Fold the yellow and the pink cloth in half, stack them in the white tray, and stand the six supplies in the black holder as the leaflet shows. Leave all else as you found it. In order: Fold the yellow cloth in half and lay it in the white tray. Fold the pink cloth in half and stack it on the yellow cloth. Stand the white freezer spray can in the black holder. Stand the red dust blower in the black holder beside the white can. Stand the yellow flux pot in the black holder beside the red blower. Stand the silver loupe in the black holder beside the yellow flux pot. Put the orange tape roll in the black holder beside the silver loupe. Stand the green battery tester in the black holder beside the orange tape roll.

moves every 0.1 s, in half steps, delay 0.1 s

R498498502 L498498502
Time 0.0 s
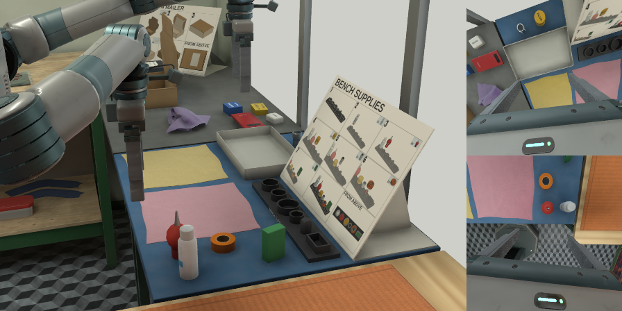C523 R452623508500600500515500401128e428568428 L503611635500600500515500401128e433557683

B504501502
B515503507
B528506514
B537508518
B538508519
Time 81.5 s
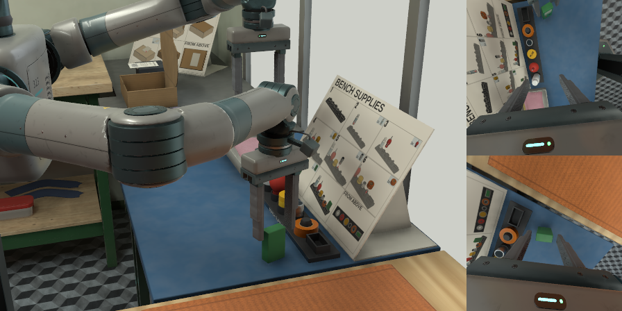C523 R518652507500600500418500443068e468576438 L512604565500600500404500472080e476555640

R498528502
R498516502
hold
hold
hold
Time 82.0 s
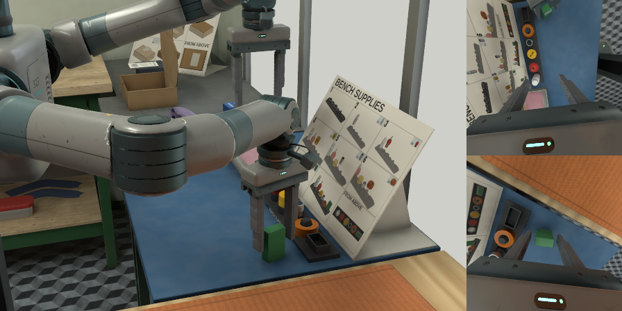C523 R518657507500600500418500443068e469579438 L512604565500600500404500472080e476555640

R498498502500500500471
hold
hold
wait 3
R498482502500496500500
R500466502500488500500
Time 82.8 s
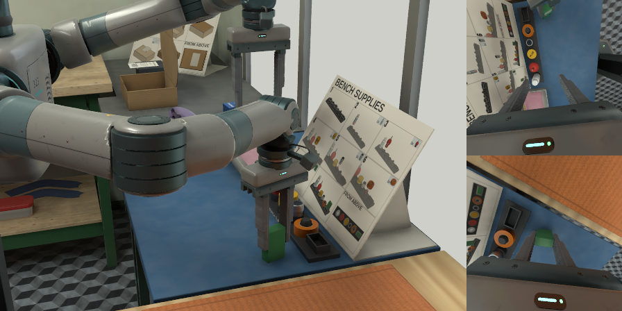C523 R518657507500600500418500443043e469579438 L512604565500600500404500472080e476555640

R507450505500470500500
R517446506500450500500
R531446510500434500500
R545448514500424500500e522476535
R555454515498418500500
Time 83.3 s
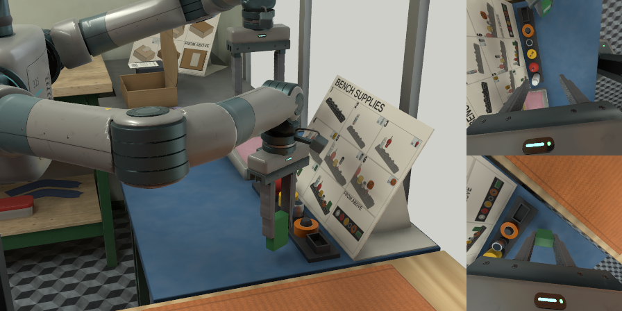C523 R520649508500600501433500426043e469576440 L512604565500600500404500472080e476555640

R559458515498416498500
R562464516500414498500
R562470516500416498500
R561482516500422500500
R555492515500430498500
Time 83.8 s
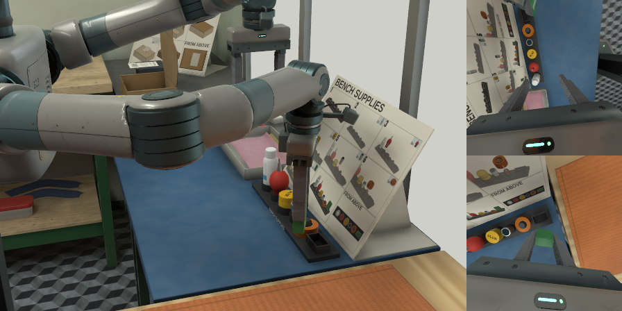C523 R532641510499600500484500401043e474573448 L512604565500600500404500472080e476556640

R541502513500444498500
R525510509500458498500
R513514506498470498500
R506514503498478500500
R500514502500486500500
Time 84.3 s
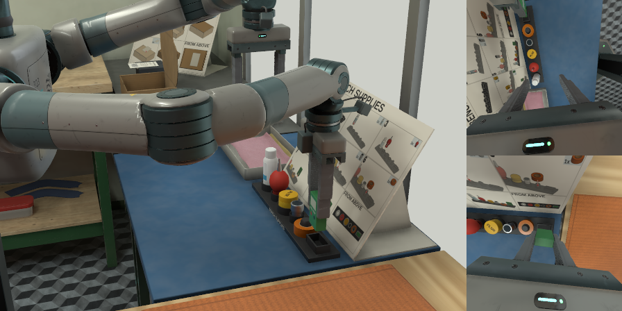C523 R540642512500600500522500402043e478574454 L512604565500600500404500472080e476556640

R498510502500492500500
R498506502
hold
hold
hold
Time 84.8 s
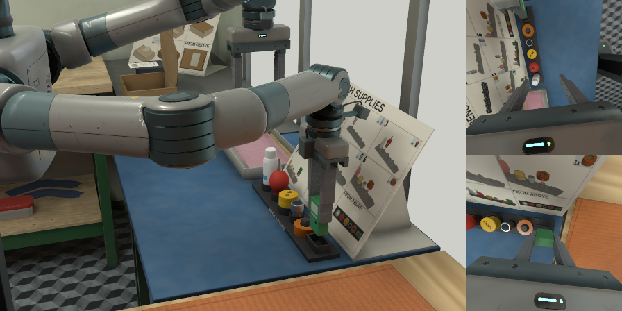C523 R541644513500600500528500404043e478576454 L512604565500600500404500472080e476555640

R498504502
R498512500
R498518500
R498518500
R498514502
R498510502
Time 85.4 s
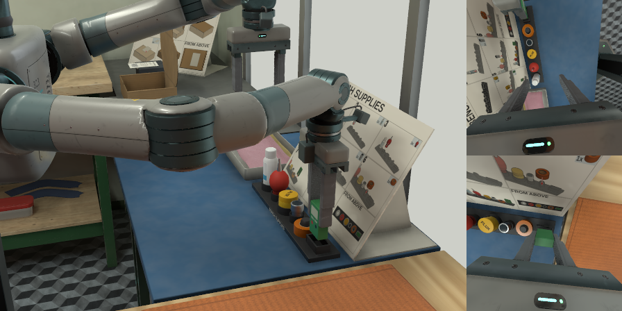C523 R541647512500600500528500404043e478577454 L512604565500600500404500472080e476556640

hold
hold
hold
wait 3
R496500501
R496504501500502500500
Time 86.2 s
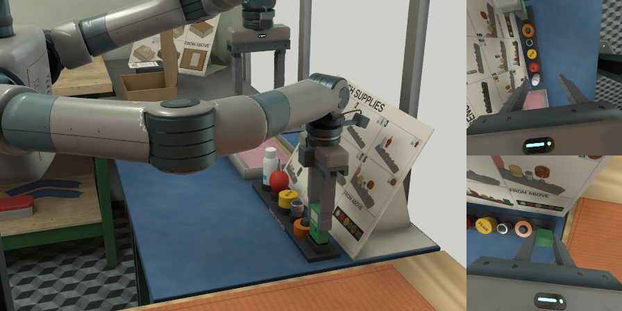C523 R541649512500600500528500404043e479578454 L512604565500600500404500472080e476556640

R496508501
R498510502
R498512502
R498512502
R498512502
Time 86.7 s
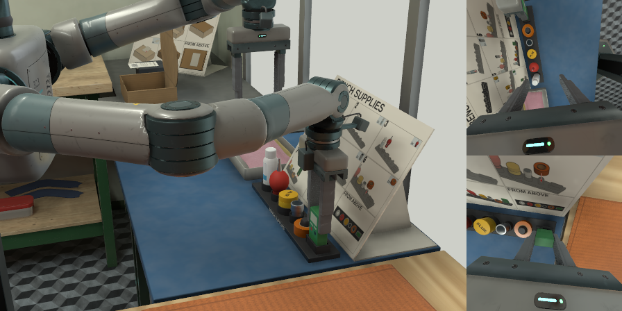C523 R541651512500600500527500404043e479579454 L512604565500600500404500472080e476556640

R498512502e501502504
R498512502
R498510502
hold
hold
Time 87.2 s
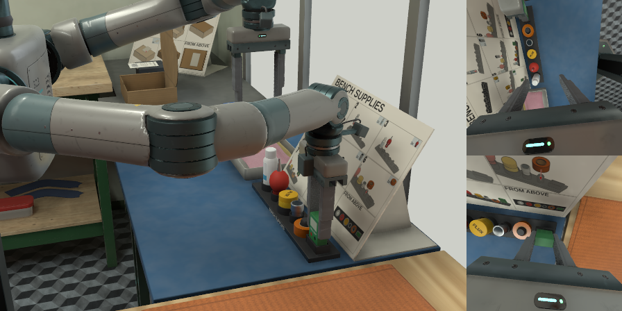C523 R541654512500600500527500404043e479579454 L512604565500600500404500472080e476555640

hold
R498498502500500500520
R498494502
R498480502
R494462499
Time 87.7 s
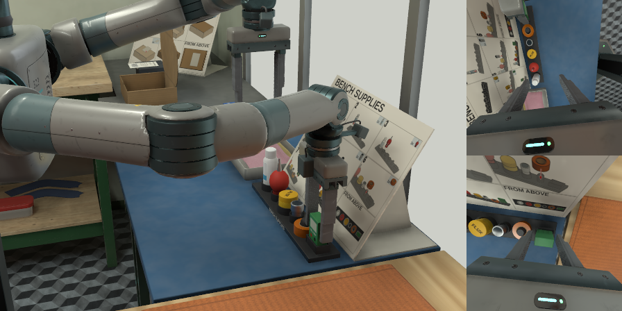C523 R541654512500600500527500404063e479580454 L512604565500600500404500472080e476555640

R476438495
R455418488500500500517
R430404483
R412398477
R406404476
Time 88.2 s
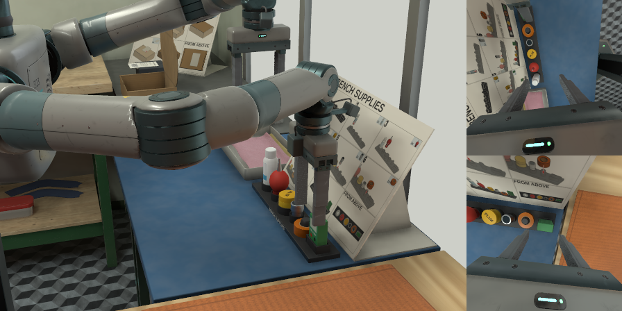C523 R534640510500600500527500404080e476574450 L512604565500600500404500472080e476555640

R410414477
R426432481
R441448485
R461466491
R476478495
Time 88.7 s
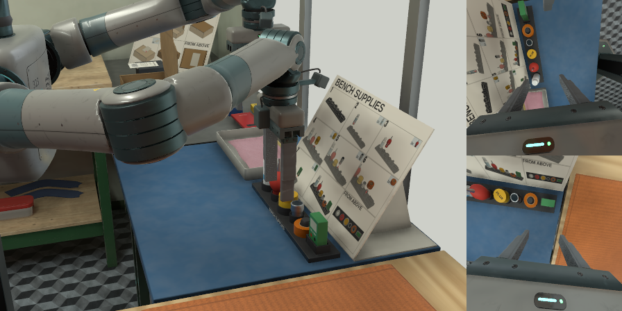C523 R519626506500600500527500404080e467567439 L512604565500600500404500472080e476556640

R486488498
hold
hold
hold
hold
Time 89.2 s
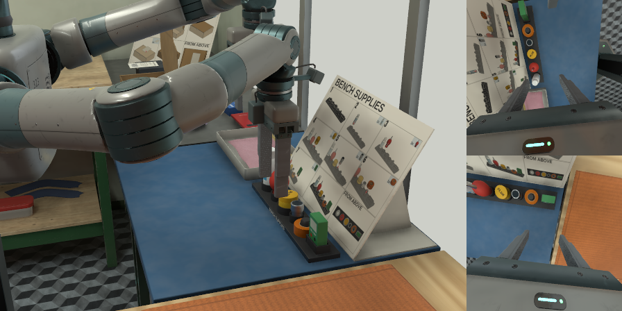C523 R517624505500600500527500404080e466566438 L512604565500600500404500472080e476556640

hold
hold
hold
hold
hold
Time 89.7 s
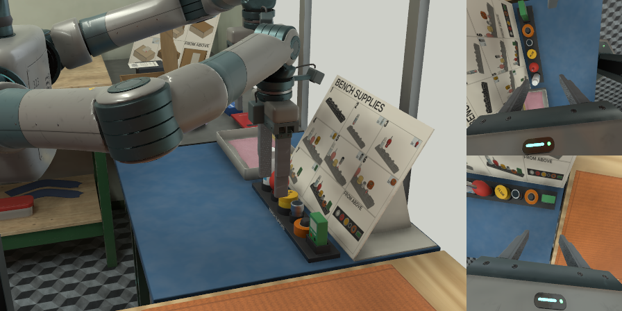C523 R517624505499600500527500404080e466566438 L512604565500600500404500472080e476555640

done
